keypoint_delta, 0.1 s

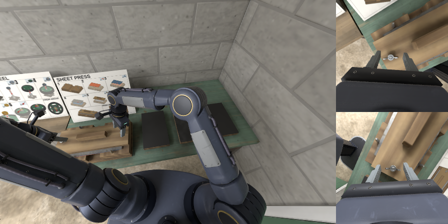R -263 588 322, -25 95 -20, -69 -3 72, 62. L -562 588 282, 9 94 32, 93 3 -37, 62. Base. Camera 719, 0 80 60, 100 0 0

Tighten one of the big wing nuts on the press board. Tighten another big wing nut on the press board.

R492496481529507521519507512 L520494515490509465496510477 B500500500
